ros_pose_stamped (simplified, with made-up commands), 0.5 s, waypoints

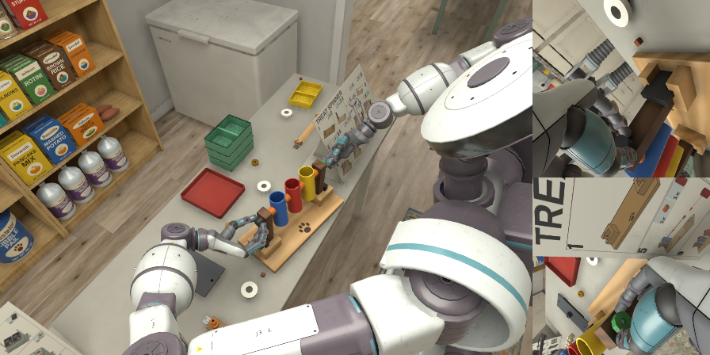R 460 -257 985, 21 98 -1, 34 -8 -94, 9, tips 10 37 152, 28 79 154, 9 55 88. L 527 76 983, -20 -98 0, 85 -18 49, 16, tips 28 -37 153, 33 -74 154, 8 -73 154. Base. Camera 138 541 1907, 38 -53 -76, -84 -53 -6
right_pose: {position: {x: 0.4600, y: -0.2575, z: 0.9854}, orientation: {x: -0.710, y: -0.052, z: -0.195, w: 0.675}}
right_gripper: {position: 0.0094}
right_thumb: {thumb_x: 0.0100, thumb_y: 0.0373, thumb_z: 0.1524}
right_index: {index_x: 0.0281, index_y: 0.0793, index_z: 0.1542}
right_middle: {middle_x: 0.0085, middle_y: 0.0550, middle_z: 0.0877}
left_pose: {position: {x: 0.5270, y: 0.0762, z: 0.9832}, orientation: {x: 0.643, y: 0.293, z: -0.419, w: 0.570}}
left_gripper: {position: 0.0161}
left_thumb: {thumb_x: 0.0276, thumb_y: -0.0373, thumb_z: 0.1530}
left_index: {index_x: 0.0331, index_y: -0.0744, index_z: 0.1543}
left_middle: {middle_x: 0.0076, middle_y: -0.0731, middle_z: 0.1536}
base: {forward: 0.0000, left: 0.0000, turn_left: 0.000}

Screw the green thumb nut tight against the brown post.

right_pose: {position: {x: 0.4600, y: -0.2585, z: 0.9857}, orientation: {x: -0.708, y: -0.051, z: -0.190, w: 0.678}}
right_gripper: {position: 0.0190}
right_thumb: {thumb_x: 0.0209, thumb_y: 0.0310, thumb_z: 0.1526}
right_index: {index_x: 0.0227, index_y: 0.0880, index_z: 0.1541}
right_middle: {middle_x: 0.0086, middle_y: 0.0551, middle_z: 0.0870}
left_pose: {position: {x: 0.5275, y: 0.0764, z: 0.9825}, orientation: {x: 0.644, y: 0.291, z: -0.416, w: 0.572}}
left_gripper: {position: 0.0019}
left_thumb: {thumb_x: 0.0190, thumb_y: -0.0655, thumb_z: 0.1429}
left_index: {index_x: 0.0310, index_y: -0.0607, index_z: 0.1493}
left_middle: {middle_x: 0.0079, middle_y: -0.0620, middle_z: 0.1488}
base: {forward: 0.0001, left: 0.0001, turn_left: 0.000}
